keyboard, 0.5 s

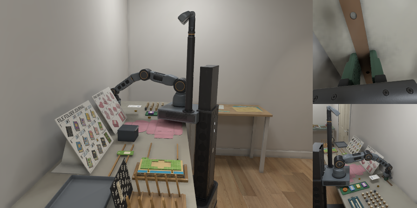R -367 569 2138, 0 100 0, 100 0 -7, 21. Base. Camera 581, 0 22 97, 100 -1 0

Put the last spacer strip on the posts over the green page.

> d6 r31 w2 q1 x11
